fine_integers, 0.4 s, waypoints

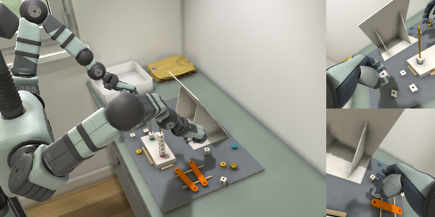R 588 -89 856, 8 29 -95, 95 -30 -1, 33, tips 13 17 105, 20 63 106, 5 62 105, -9 34 56. L 450 180 895, 4 -30 -95, -99 -14 0, 15, tips 13 -25 104, 19 -53 105, 5 -53 105, -9 -35 48. Base. Camera 186 -862 1629, 29 76 -58, 91 -40 -7
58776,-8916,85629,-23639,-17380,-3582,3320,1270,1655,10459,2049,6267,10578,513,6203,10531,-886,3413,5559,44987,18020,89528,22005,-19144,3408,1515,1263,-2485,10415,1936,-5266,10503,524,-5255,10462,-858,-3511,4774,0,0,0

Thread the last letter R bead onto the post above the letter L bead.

63875,-9059,81767,-23820,-17142,-3732,3347,1289,1650,10457,2046,6292,10576,508,6169,10529,-886,3413,5512,46471,10846,95256,21301,-19841,3249,71,1354,-3346,10176,1928,-4846,10390,488,-4889,10370,-856,-3523,4727,-4,-14,2
